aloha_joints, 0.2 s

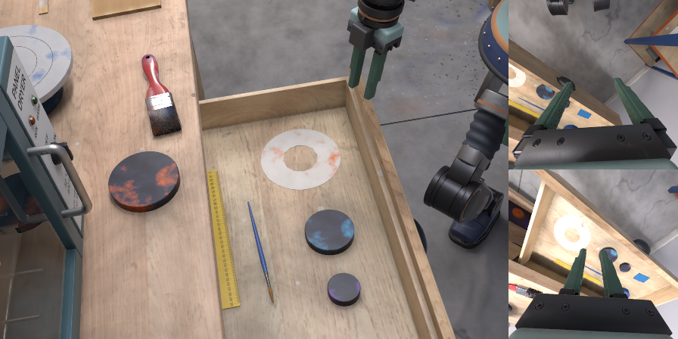R joints 126 47 -110 102 -74 91 -115, 451 -241 224, 14 -8 -99, 23 97 -5, 26. L joints 120 15 -100 73 -62 97 -123, 469 65 266, 0 0 -100, 0 100 0, 80. Torso joints 202. Camera 1172 176 1017, -46 -45 -77, -60 79 -10
[2.100, 0.270, -1.749, 1.281, -1.075, 1.691, -2.147, 1.00, 2.200, 0.816, -1.917, 1.784, -1.299, 1.588, -2.016, 0.33, 0.202]

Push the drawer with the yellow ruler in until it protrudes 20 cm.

[2.101, 0.270, -1.749, 1.280, -1.075, 1.691, -2.148, 1.00, 2.197, 0.734, -1.953, 1.921, -1.370, 1.500, -1.682, 0.00, 0.201]
